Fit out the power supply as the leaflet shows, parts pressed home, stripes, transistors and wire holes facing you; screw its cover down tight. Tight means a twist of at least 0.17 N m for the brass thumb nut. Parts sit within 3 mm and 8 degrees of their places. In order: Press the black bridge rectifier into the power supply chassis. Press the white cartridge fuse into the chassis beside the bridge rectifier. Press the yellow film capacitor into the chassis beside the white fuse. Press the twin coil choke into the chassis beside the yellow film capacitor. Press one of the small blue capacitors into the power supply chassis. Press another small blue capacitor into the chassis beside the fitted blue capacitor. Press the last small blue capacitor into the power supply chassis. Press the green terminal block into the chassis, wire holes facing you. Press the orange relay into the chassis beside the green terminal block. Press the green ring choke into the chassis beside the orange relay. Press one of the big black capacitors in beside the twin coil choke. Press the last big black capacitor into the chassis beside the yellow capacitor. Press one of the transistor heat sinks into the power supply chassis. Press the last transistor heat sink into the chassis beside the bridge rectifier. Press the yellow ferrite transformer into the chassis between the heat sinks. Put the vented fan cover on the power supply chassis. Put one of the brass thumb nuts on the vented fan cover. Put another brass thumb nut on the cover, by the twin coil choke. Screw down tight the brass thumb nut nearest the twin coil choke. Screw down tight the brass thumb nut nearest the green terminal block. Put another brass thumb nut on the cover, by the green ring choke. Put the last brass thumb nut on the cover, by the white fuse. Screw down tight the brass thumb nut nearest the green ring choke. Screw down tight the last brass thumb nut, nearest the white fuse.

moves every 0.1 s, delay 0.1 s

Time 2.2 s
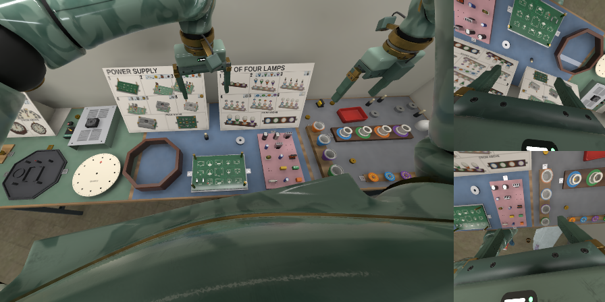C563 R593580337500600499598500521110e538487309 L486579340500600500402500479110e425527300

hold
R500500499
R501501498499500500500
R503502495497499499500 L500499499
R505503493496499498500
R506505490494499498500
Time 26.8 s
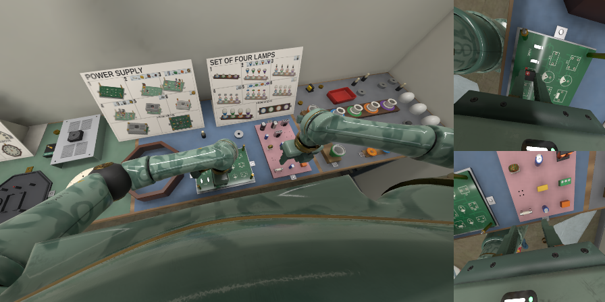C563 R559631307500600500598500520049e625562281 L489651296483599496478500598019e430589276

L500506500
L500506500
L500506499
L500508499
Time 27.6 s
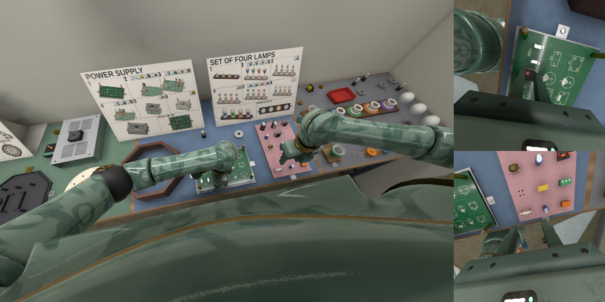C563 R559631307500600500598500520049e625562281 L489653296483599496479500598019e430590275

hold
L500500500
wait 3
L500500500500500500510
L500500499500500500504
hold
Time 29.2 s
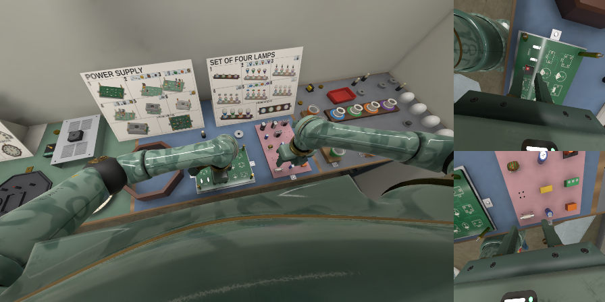C563 R558639308500600499598500520049e622567280 L489641296484599497479500598023e427585279

L456477490501499491500e443494479
L455493489501500491500e446502467
L465500492501500493500e459503469
L479500495501500496500e476501479
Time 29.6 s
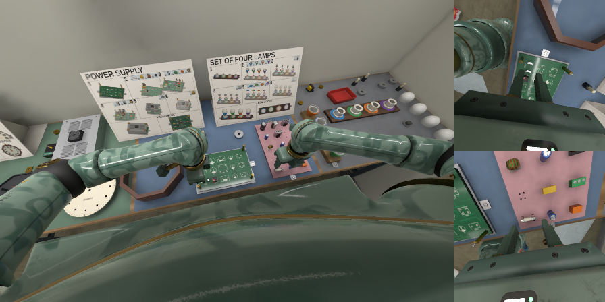C563 R557642308500600500598500520049e622569280 L473630293496600499478500598023e406581273

L491500498
R500500500
hold
hold
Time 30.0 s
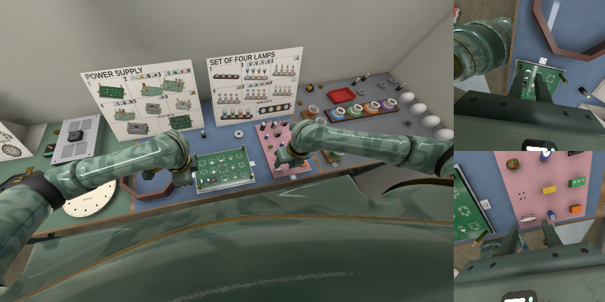C563 R557642308500600500598500520049e622569280 L468630292500600500478500598023e399582267

R499504499
R498509498501499500500
R497515498
R498520498
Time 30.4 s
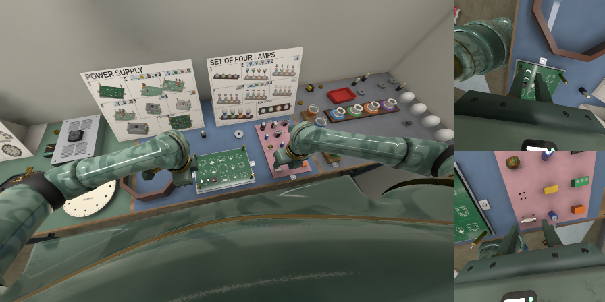C563 R557645307500600500598500521049e621570280 L468630292500600500478500598023e399582267

R499522499
R500520499
R500514500
R500509500500500500477
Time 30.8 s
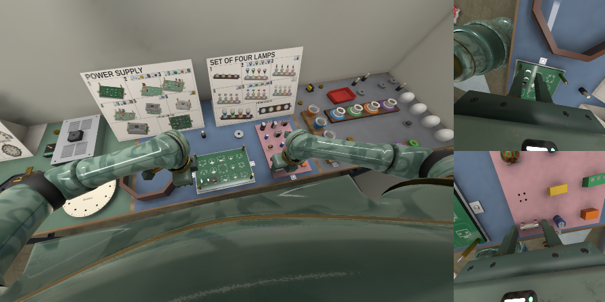C563 R556653307500600500598500521049e619574279 L468630292500600500478500598023e399582267

R500505500
hold
hold
R500501500 L499500500
R500497500 L490500500
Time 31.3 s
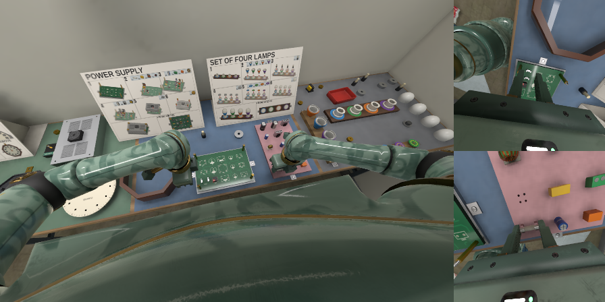C563 R556655307500600500598500521037e618575279 L468630292500600500478500598023e400582268

R500490499 L479500499
R500478499 L463499498
R498469499 L450500498
R487462498 L442500498e461484461
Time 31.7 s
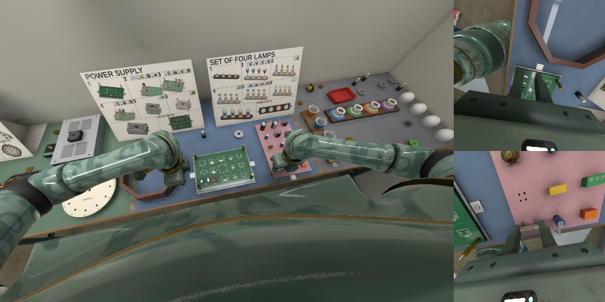C563 R556650307500600500598500521037e619573279 L459630291500600500478500598023e393580262

R473460496 L438500498499500500500e463480458
R457472493 L437499498e467476459
R445489491 L438500499
R438498490 L444500498
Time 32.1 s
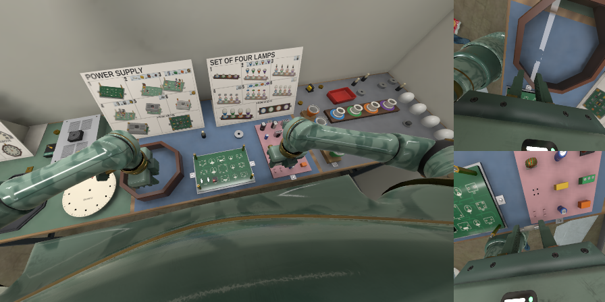C563 R547636306500600501598500521037e616574285 L434630291500600500478500598023e378571246

R437500491 L453500499
R438500491 L466499499
R438500490 L478499499
R439499490e439516514 L489500499
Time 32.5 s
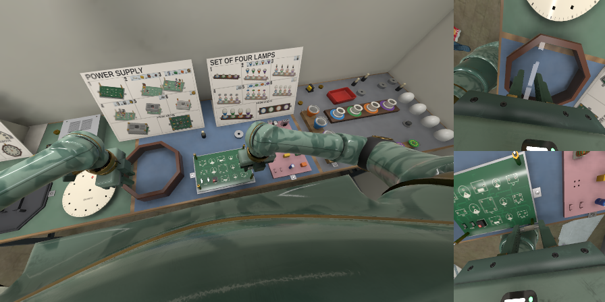C563 R521636302501600500598499521037e592587295 L415631290500600500478500598023e370562235

R439500490e440513509
R438500490e439509505
R441501490500500501500e442505501 L500499500
R450506492e453505494
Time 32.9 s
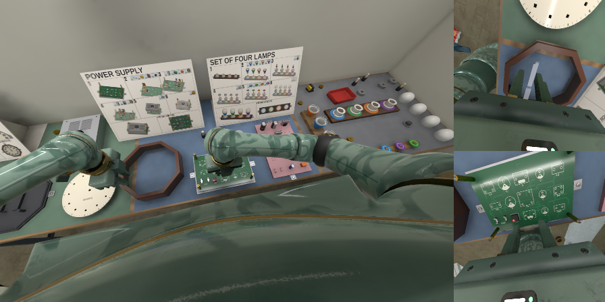C563 R495636298501600500598499521037e566592300 L412631290500600500478500598023e369561233

R462514493e465507489
R479517496e482508488
R493517499
R500510501
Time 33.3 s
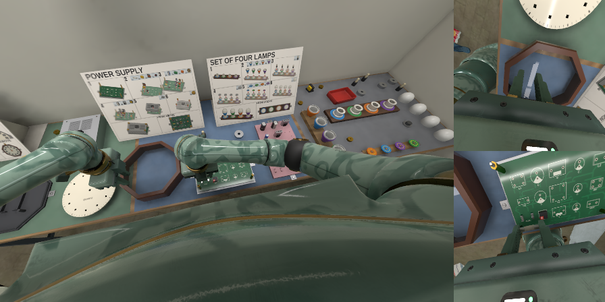C563 R479641295501600500598499521037e550594296 L412631290500600500478500598023e370561233

R501504500
hold
hold
R499503500
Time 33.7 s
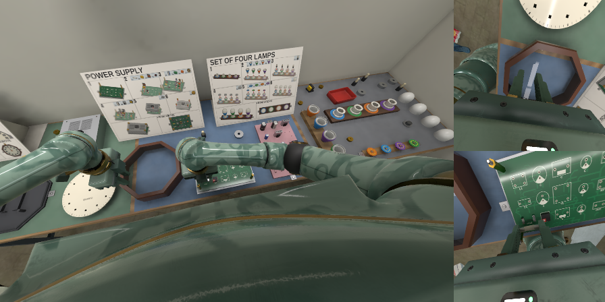C563 R479644295500600500598500521037e551595295 L412630290500600500478500598023e370561233

R499507500
R499511499
R499514499
R500514499
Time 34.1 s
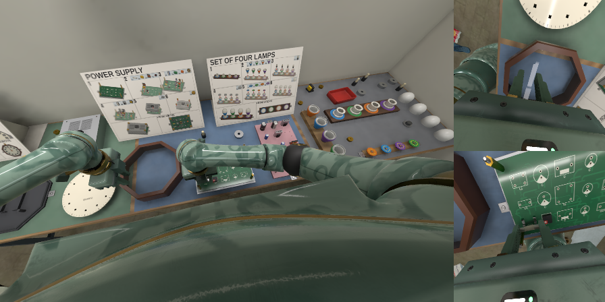C563 R478647295500600500598500521037e550596294 L412630290500600500478500598023e369561233

R500511500
R500508500
R500507500
R500505500
